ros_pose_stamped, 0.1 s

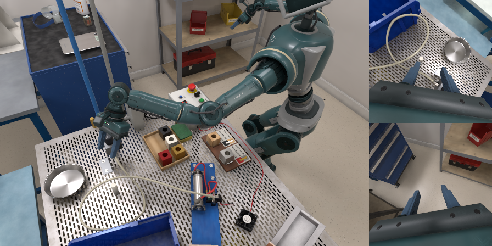R 535 -422 124, 62 10 -78, 16 -99 0, 53. L 358 801 198, -2 50 -87, 100 2 -1, 52. Base. Camera -166 1062 892, 41 -55 -73, -80 -60 1
right_pose: {position: {x: 0.5351, y: -0.4222, z: 0.1236}, orientation: {x: -0.939, y: -0.078, z: -0.334, w: 0.026}}
right_gripper: {position: 0.0528}
left_pose: {position: {x: 0.3575, y: 0.8010, z: 0.1976}, orientation: {x: -0.675, y: -0.691, z: -0.178, w: 0.188}}
left_gripper: {position: 0.0515}
base: {forward: 0.0000, left: 0.0000, turn_left: 0.000}

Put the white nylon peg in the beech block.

right_pose: {position: {x: 0.5350, y: -0.4220, z: 0.1236}, orientation: {x: -0.939, y: -0.078, z: -0.334, w: 0.025}}
left_pose: {position: {x: 0.3505, y: 0.8082, z: 0.1704}, orientation: {x: -0.675, y: -0.691, z: -0.178, w: 0.188}}
left_gripper: {position: 0.0405}
